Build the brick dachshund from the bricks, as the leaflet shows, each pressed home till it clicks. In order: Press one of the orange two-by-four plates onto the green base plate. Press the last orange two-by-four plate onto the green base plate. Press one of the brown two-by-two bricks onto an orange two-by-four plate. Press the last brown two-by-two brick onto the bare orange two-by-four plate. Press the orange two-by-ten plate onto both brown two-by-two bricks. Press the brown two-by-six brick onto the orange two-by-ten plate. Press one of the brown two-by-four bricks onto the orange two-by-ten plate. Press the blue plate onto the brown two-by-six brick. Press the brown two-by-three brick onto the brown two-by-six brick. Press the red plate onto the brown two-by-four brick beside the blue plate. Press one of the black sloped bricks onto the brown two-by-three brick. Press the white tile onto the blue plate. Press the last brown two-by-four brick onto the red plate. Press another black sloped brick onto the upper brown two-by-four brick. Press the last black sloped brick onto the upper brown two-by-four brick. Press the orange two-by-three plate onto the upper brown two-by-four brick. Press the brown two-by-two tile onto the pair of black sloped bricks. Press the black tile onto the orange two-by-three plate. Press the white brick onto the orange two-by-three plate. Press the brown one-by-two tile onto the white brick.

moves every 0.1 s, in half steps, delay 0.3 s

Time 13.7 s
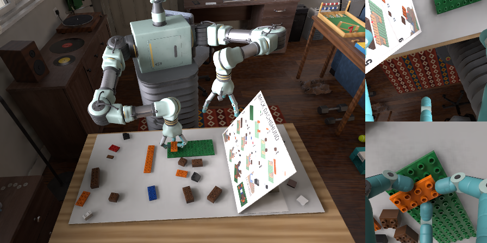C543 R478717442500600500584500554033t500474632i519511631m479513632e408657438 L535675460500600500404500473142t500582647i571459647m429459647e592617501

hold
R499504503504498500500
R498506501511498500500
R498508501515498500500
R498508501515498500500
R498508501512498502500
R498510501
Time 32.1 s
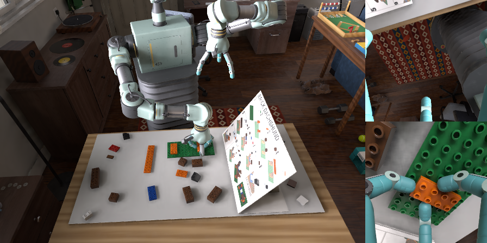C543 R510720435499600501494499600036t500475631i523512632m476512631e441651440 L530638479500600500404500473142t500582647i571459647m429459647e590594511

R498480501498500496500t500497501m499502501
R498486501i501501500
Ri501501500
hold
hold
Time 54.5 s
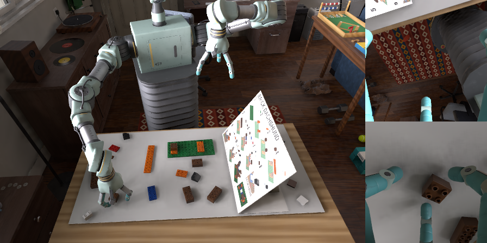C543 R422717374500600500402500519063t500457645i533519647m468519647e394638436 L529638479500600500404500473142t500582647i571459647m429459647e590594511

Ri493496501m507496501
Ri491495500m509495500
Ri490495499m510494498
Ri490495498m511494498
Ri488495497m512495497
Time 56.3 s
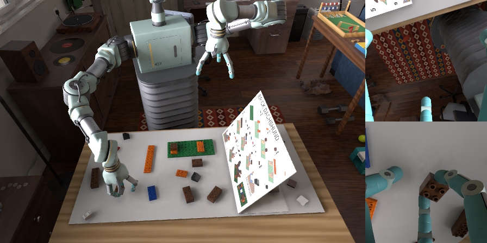C543 R435708384500600500400500496044t500457645i522509650m479509650e391630437 L529638479500600500404500473142t500582647i571459647m429459647e590594511

R627496605502416499500
R626496603502414499500
R624496602502412499500
R624496604500414500500
R624496604500414500500
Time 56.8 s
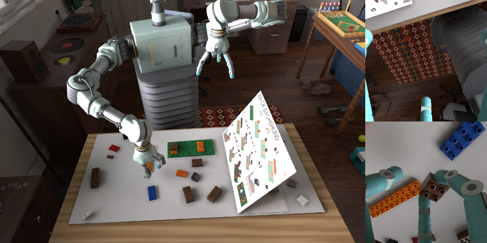C543 R459707403500600500415500447044t500457645i522509650m479509650e402626435 L530638479500600500404500473142t500582647i571459647m429459647e590594511

R624496604500418500500
R624496602502422499500
R618496598502430499500
R608498591501440497500
R594502578499450498500
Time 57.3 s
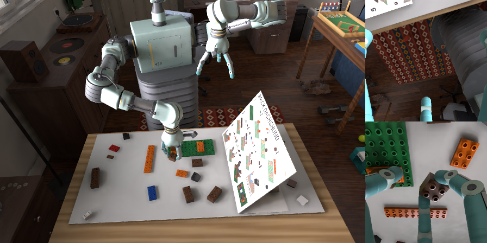C543 R486706423499600499461499408044t500457645i522509650m479509650e423624434 L530638479500600500404500473142t500582647i571459647m429459647e590594511

R577510565499462498500
R555518548500474500500
R533528532502484499500
R514526513
R502520506
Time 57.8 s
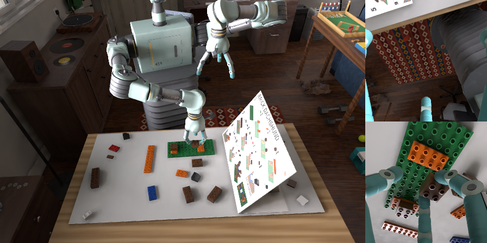C543 R508707441500600500501500400044t500457645i522509650m479509650e442624438 L530638479500600500404500473142t500582647i571459647m429459647e590594511

hold
hold
hold
hold
hold
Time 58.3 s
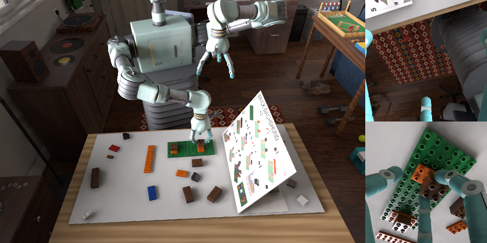C543 R510710442500600500505500400044t500457645i522509650m479509650e445627439 L530638479500600500404500473142t500582647i571459647m429459647e590594511

hold
R496500500
hold
R496500500
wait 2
R497506503497498499500
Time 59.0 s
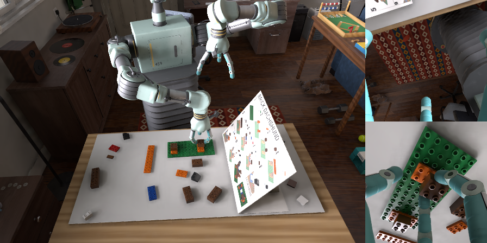C543 R510710442500600500505500400044t500457645i522509650m479509650e444627439 L530638479500600500404500473142t500582647i571459647m429459647e590594511

R495512504496496500500
R496514506
R495514504
R497510503
R496510502
R496508502
hold
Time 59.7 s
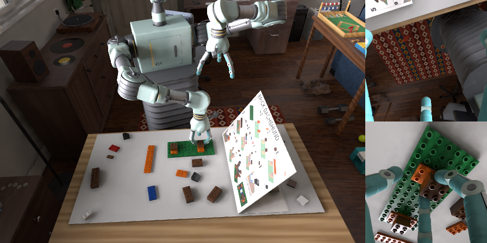C543 R510712442500600499506499400044t500457645i522509650m479509650e445628439 L530638479500600500404500473142t500582647i571459647m429459647e590594511

R498504501
R499504503
R499508503
R499510503
R496510502
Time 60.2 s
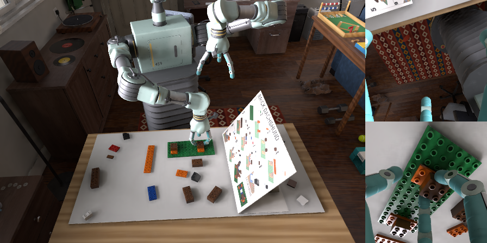C543 R510713442500600499506499400044t500457645i521509650m479509650e445628439 L530638479500600500404500473142t500582647i571459647m429459647e590594511

hold
hold
Ri509505500m491505500
Ri508505500
Ri508505500m491505500
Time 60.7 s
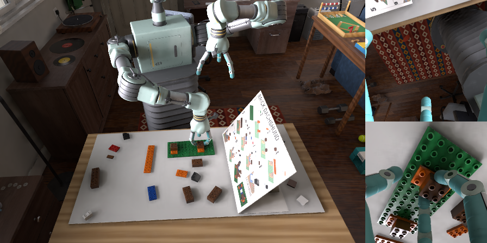C543 R510714442500600498506498400044t500457645i521509650m478509650e445629439 L530638479500600500404500473142t500582647i571459647m429459647e590594511

R498502501i508505499m492506499
Ri506505498m494506498
Ri506506498m495506498
Rm497504498
hold
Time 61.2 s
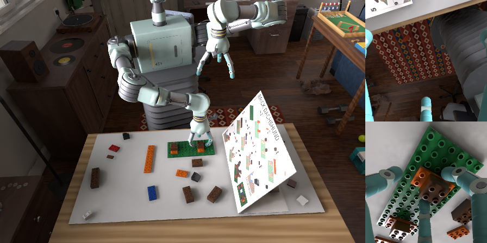C543 R510715442500600499506499400061t500457645i532516649m467516649e445629439 L530638479500600500404500473142t500582647i571459647m429459647e590594511

Ri501501499
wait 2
R497490503t500506494i495498490m505498490
R497478503t500511490i492496486m508496486
R498470501502500499500t500511489i492496488m507496488
R498470501t500509493i492495494m508495494
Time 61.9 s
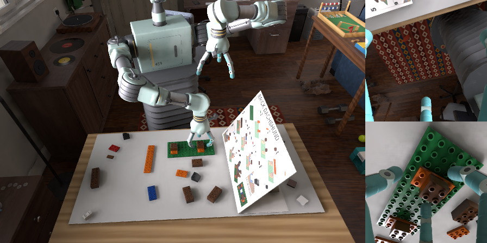C543 R510714442500600499506499400063t500459644i534519644m466519645e445629439 L530638479500600500404500473142t500582647i571459647m429459647e590594511

R498478501i491495498m509495498
Rt500503499i489494500m511494500
Rt500503499i490494500m511494500
Rt500505500i496497500m505497500
Rt500510500i495497499m505497499
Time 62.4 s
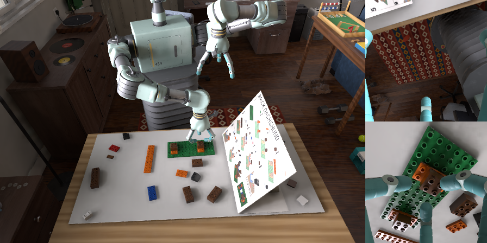C543 R510709443500600499507499400035t500472633i521512633m479512633e444626439 L530638479500600500404500473142t500582647i571459647m429459647e590594511

R498502501500502500500t500512500
R499508498500514500500t500500499i496498498m504497498
R500514496500528500500t500503496i490494494m510494494
R500518494500540500500t500500499i499500500m501500500
R500520494500542500500t500507498i496497497m504498497
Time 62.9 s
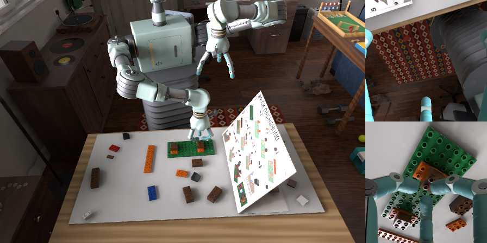C543 R510709442500600500505500400013t500483633i512507632m488507632e444626439 L530638479500600500404500473142t500582647i571459647m429459647e590594511

R498518496500532500500t500501502i504502503m496502503
R499516498t500500501i500500501m500500501
R498514501t500503499i495498498m504497498
R498516501t500501501i502501501m498501501
R496518502
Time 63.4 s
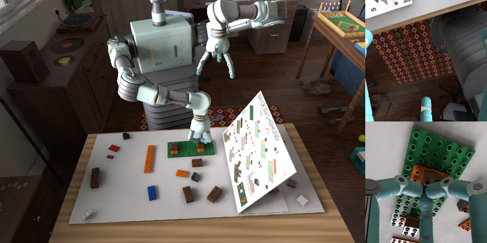C543 R510712441500600500481500402007t500486631i509505631m491505631e444629439 L530638479500600500404500473142t500582647i571459647m429459647e590594511

R496518502m496503502
R496522502i504502503m496503503
R496524502m495503504
R496520502i505503504m495504504
R496520502i506503505m494504505
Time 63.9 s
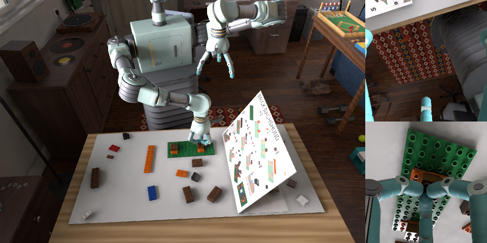C543 R510715441500600499480499402006t500487632i508505630m492505630e445631439 L530638480500600500404500473142t500582647i571459647m429459647e590594511

Ri506503506m494504506
R496516502i507503507m493505507
R496504502i508504507m493505508
R496490502i509504508m492506509
R496478500i509504508
R494468500i508503506m492505507
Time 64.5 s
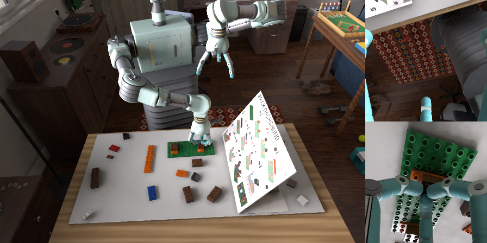C543 R511714441500600499480499402007t500487632i509506631m491506630e445631439 L530638479500600500404500473142t500582647i571459647m429459647e590594511

R487458499i503501502
R482454499i497498497m503498497
R482466499i495498496m505496495
Ri495498496m505496495
hold
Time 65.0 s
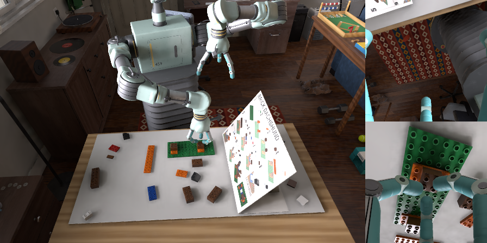C543 R509708441500600500480500402018t500487633i516508636m483510638e443626438 L530638479500600500404500473142t500582647i571459647m429459647e590594511

R497500499
hold
hold
R480480500
R460460497
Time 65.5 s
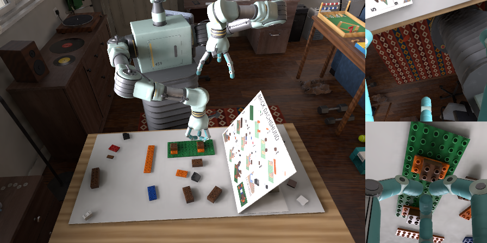C543 R508706440500600500480500402011t500487633i511507633m488507633e442624438 L530638479500600500404500473142t500582647i571459647m429459647e590594511

R423438493
R392432491
R367428489
R354428488
R349428488
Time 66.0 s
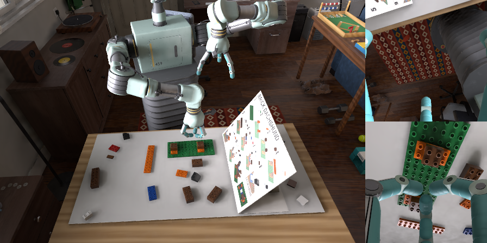C543 R499697439500600499480499402011t500487633i511506633m488506633e431617436 L530638479500600500404500473142t500582647i571459647m429459647e590594511

R349428488
R358434488
R372440489
R390452492
R408464493
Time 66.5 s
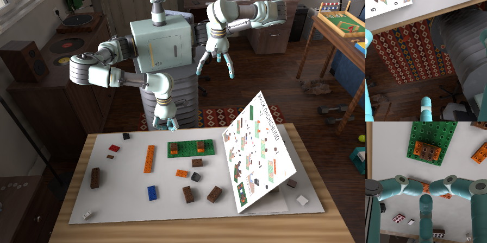C543 R468682437501600499480499402011t500487633i511506633m488506633e400605439 L530638479500600500404500473142t500582647i571459647m429459647e590594511

R429482496
R448496496
R470502500
hold
hold
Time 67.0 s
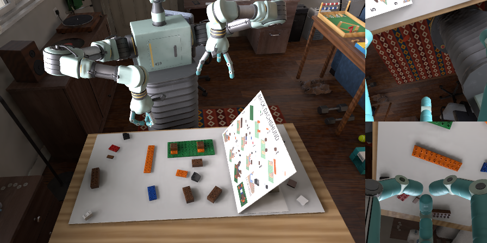C543 R449675436500600500481500402011t500487633i511506633m488506633e381602445 L529638479500600500404500473142t500582647i571459647m429459647e590594511

R501502502
hold
hold
hold
hold
